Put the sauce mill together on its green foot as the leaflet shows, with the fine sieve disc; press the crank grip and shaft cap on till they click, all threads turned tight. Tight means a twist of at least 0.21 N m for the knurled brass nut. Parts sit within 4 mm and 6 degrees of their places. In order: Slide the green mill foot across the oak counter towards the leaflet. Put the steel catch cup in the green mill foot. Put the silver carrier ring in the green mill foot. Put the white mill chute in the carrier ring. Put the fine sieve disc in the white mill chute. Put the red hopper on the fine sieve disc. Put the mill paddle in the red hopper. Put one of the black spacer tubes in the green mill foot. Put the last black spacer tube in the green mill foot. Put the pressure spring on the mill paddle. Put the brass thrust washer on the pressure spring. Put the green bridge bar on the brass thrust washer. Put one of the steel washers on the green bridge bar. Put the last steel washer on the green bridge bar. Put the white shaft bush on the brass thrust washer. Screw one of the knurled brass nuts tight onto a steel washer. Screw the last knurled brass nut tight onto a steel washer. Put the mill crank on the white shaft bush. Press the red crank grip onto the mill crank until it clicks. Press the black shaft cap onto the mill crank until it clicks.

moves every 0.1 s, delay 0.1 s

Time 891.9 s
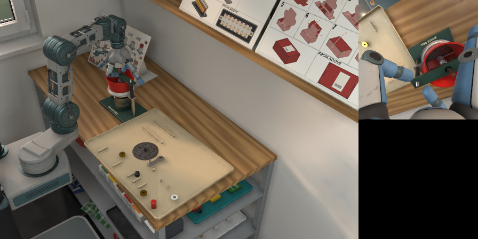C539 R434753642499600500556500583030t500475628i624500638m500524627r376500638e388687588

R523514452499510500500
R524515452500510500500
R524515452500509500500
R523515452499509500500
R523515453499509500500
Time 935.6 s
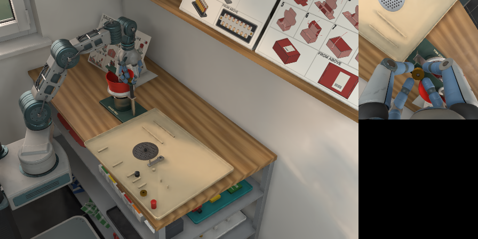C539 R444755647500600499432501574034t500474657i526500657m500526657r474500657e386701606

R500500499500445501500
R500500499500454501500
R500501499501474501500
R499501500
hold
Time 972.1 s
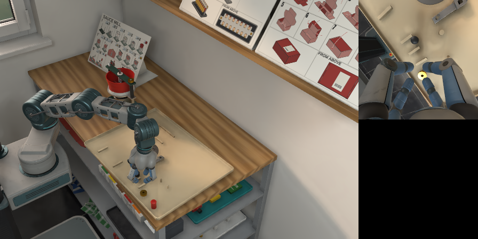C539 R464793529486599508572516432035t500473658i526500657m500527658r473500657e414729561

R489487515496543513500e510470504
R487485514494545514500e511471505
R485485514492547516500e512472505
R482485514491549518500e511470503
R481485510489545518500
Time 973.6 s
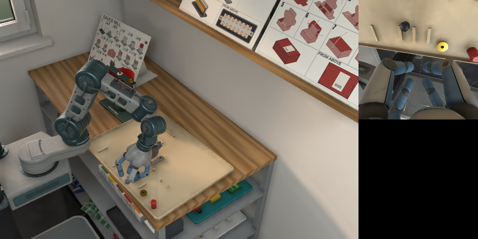C539 R453789523461592494502494400035t500473658i526500657m500527658r473500657e424693553

R501513490509472493500e485490479
R508510492513461492500e484492479
R514506495514456492500e485494481
R516503497513457492500e487496484
R515501499511460493500e488497486
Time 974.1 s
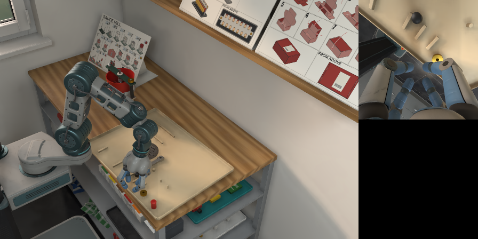C539 R457795519478597492561508421035t500473658i526500657m500527658r473500657e417689543

R513500500509463493500e490498488
R512499501507467493500e490498490
R510499502506471494500e491498491
R508499502505474495500e493499491
R507499501504478495500e493499492
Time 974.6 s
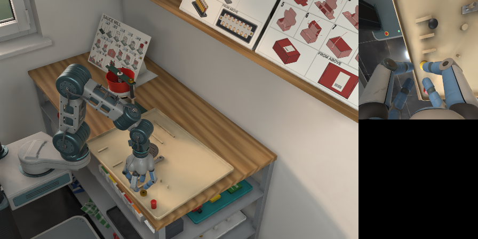C539 R463795519493600497596506473035t500473658i526500657m500527658r473500657e412688537

R506499502503482496500e494499494
R504499502502486496500e495499495
R503499502501490497500
R502499501501494498500
hold
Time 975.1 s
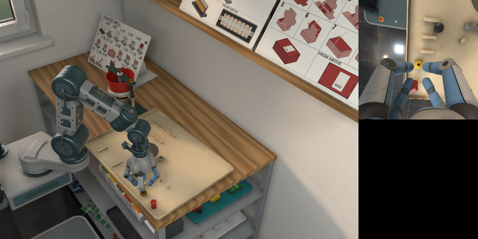C539 R466794520500600500600500501035t500473658i526500657m500527658r473500657e409687534

R500500500500499500500
hold
hold
R500508500t500499500i501500500m500501499
R500516500
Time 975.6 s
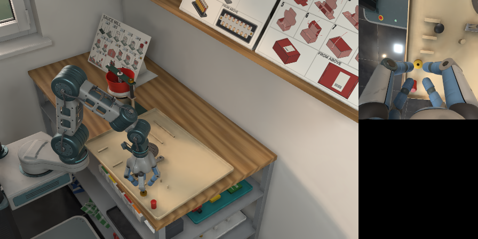C539 R466795520500600500600500503035t500473658i526500657m500527658r473500657e409687534

R500521501
R501521502i501500500
R501519501501500500500
R500516500
R499512500
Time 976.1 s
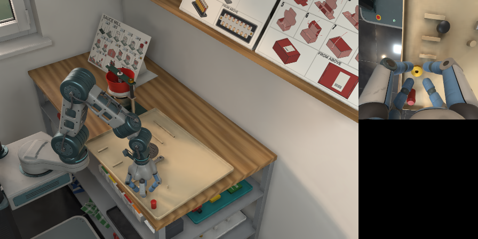C539 R467805521500600501600500503036t500472658i528500657m500528657r473500657e416689532

R499508500
hold
R500501500
hold
hold
Rt500505500i495500500m500496500r504500500
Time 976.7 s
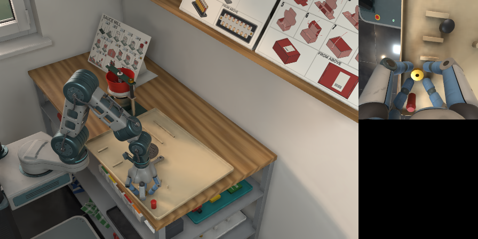C539 R466808521500600501600500503036t500472658i528500657m500528657r473500657e419690531

hold
Rt500505500r504500500
Rt500506500i495500500m500496500r504500500
Rt500500499i495500500m500496500r505500500
Rm500496500
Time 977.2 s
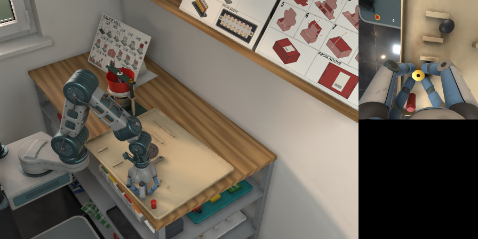C539 R466808521500600501600500503026t500479658i522500657m500523657r477500657e419690531

Rt500503499i498500499m500498499r502500499
R500500500t500508498i492500496m500493496r508500496
Rt500511496i486500493m500487493r514500493
Rt500511495i485500492m500485492r515500492
hold
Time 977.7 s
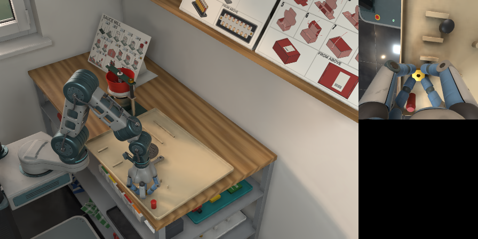C539 R466808521500600501600500503022t500480657i520500657m500522657r479500657e419690531

Rm500486494r514500493
hold
hold
R500495500
R499490501
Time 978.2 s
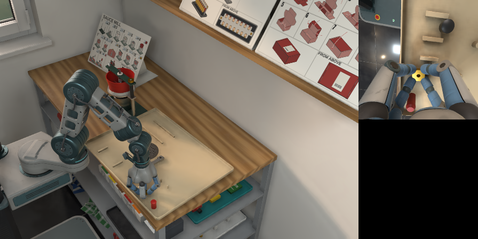C539 R466808521500600501600500503022t500481657i520500657m500522657r479500657e419690531

R496485506500498500500
R492482515500494500500
R485479528500489500500
R478479540500484501500
R475480546500482501500
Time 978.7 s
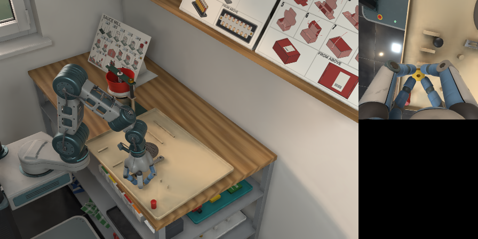C539 R462799529500600501599500514022t500481657i520500657m500521657r479500657e409687536

R474480547500482501500i486501493r514501493
R474480547500481500500i486501493r513501493
R474480547500481500500i486501494r513501494
R474481547500481501500i486501494r513501494
R474481547500482501500i486502494r513502494
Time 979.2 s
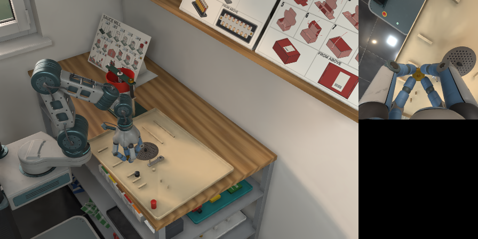C539 R448788554501600500588499547022t500481657i520500657m500521657r479500657e387687543

R475480548500482501500i486502493r513502494
R476480549501481501500i486502493r513502494
R478480549501481501500i486502493r513502494
R479480549500481501500i486502493r513502494
R480480550500481501500i486502493r513502494
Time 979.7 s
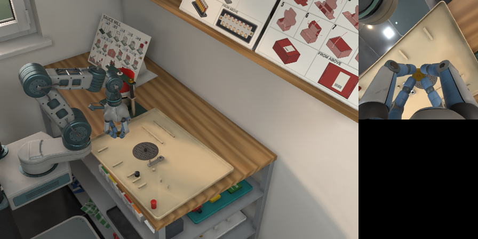C539 R435778579500600500568500574022t500481657i520500657m500521657r479500657e376691543

R481480551500481501500t500510495i486502493r513502494
R483480551501481501500i486502493r513502494
R484480551501481501500i486502493r513502494
R486480551500481500500i486502493r513502494
R487480552500481500500i486503493r513503494
